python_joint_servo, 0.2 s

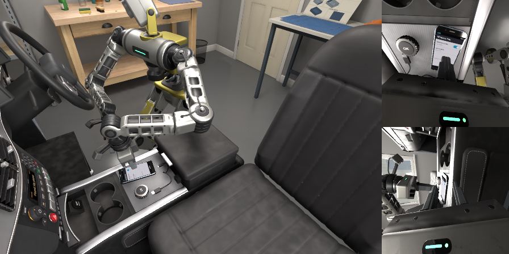R joints 40 17 -76 100 7 -25 -73, 427 158 105, 48 83 -29, 15 -40 -90, 35. L joints 63 53 -65 96 -103 104 13, 430 301 110, -15 8 -99, -44 -90 0, 0. Torso joints 229. Base. Camera 685 804 751, -58 -50 -65, -66 75 2
right.servo_j([0.691, 0.292, -1.319, 1.742, 0.130, -0.442, -1.269])
right.gripper.move(0.035)
left.servo_j([1.099, 0.930, -1.137, 1.675, -1.803, 1.811, 0.227])
left.gripper.move(0.000)
torso.move(0.229)
base.move(0.000, 0.000, 0.000)

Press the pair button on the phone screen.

right.servo_j([0.691, 0.292, -1.319, 1.741, 0.130, -0.442, -1.269])
left.servo_j([1.083, 0.927, -1.144, 1.667, -1.815, 1.791, 0.222])
